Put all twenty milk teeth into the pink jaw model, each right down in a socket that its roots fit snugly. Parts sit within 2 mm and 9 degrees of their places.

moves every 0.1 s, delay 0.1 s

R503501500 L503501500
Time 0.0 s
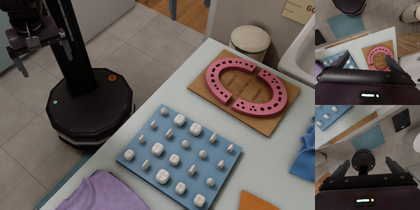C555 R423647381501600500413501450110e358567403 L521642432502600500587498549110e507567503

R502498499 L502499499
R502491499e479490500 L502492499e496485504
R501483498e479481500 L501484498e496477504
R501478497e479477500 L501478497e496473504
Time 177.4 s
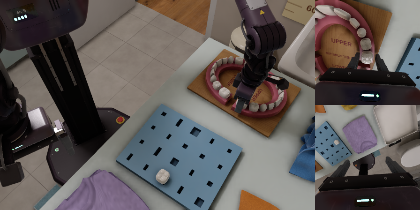C555 R442629303501600500413501450110e376549324 L565701386500600500449500414048e543599444

L500479497500498500500
L495477493500494500500
L488481486501489500500
L480488478501483500500e500491497
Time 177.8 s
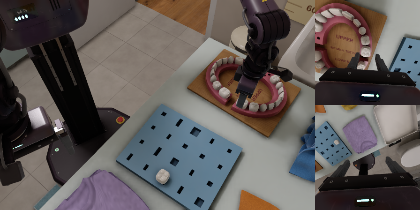C555 R442629303501600500413501450110e376549324 L563690385500600500455500411048e543597447

L471495470500478501500
L464500462500475501500
L460503459501474501500
L459504459500473501500
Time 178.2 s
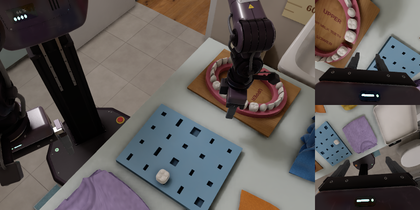C555 R442629303501600500413501450110e376549324 L549688371500600500488500401048e544596439

L459505460500473500500e498499465
L459506459500473500500e494499460
L459507458500473501500e491501456
L458507459500473501500e487495454
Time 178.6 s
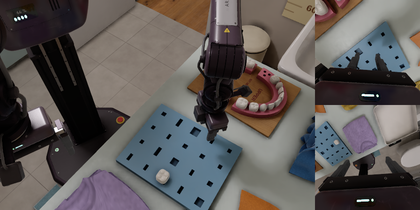C555 R442629303501600500413501450110e376548324 L530689353500600500529500404048e542598422

L458508459500473500500e482489451
L459508459500473500500e478494451
L462508462500474501500e476496456
L467508466500476500500e474496460
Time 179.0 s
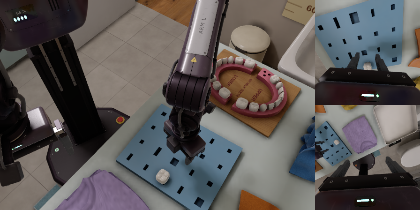C555 R442629303501600500413501450110e376549324 L511692335500600500565500424048e535597402

L474507473500481500500e477498468
L483505482500487501500
L492504489499492501500
L498503495
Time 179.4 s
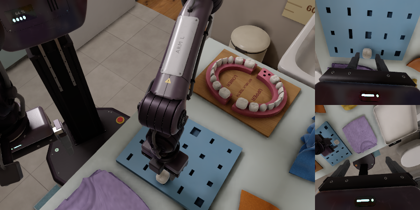C555 R442629303501600500413501450110e377549325 L500693325500600501582500443048e526598389

hold
hold
hold
hold
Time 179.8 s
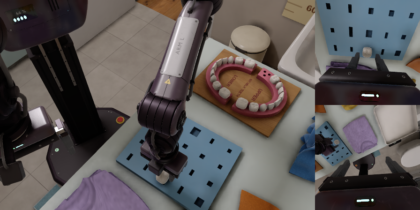C555 R442629303501600500413501450110e377549325 L500693324500600500583500444048e525599388

hold
L500501498
hold
hold
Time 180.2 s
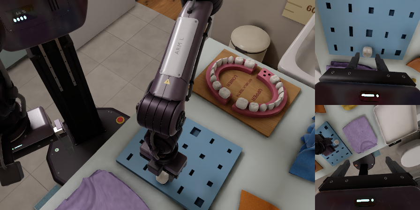C555 R442629303501600500413501450110e376549325 L499693324500600500583500444048e525599388

hold
L502509499
L501515500
L501518500
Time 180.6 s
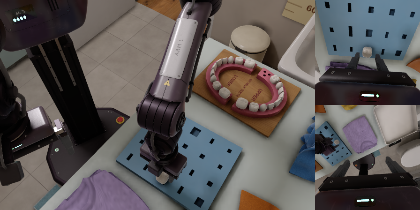C555 R442629303501600500413501450110e377549325 L500695324500600500583500444048e525600388

L501519499
L501516499
L501511499
L501506499
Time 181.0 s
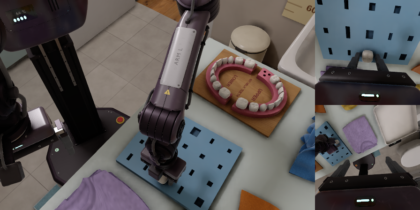C555 R442629303501600500413501450110e377549325 L500702324500600500583500444048e524603387

hold
hold
hold
L501502498501500500460
L501502498501500500460
